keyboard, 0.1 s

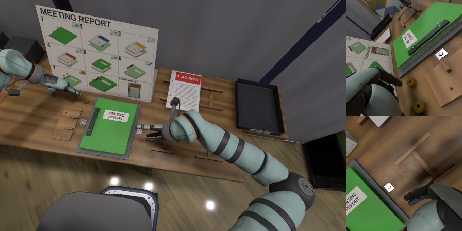R -35 561 191, -93 34 12, 34 94 -4, 81, tips 13 -10 103, 18 89 104, 3 90 105. L -357 636 362, 0 100 0, -99 0 -10, 61, tips 12 10 103, 13 -89 104, 5 -37 64. Base. Camera 679, 11 90 42, 99 -12 0

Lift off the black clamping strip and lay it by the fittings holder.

L> x6 thumb 0 -6 1 index 0 5 2
